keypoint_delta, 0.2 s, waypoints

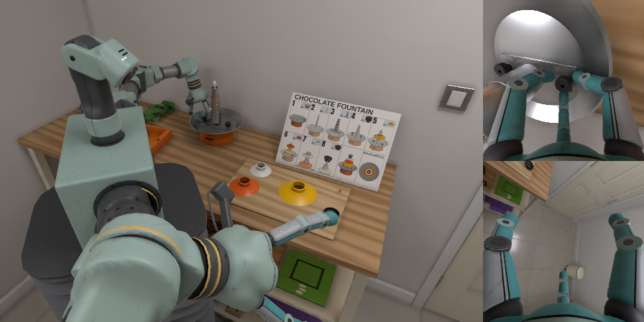R 72 373 270, 69 57 44, 70 -36 -62, 142, tips 0 -82 147, 71 41 147, -71 41 147. L -170 726 1331, 24 97 -11, -96 21 -19, 34, tips 0 25 146, 22 -12 146, -22 -12 146. Camera 820, 0 59 81, 100 0 0

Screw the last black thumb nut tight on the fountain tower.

R500500500 L500500500496501498505499502t500500500i500499500m500500500
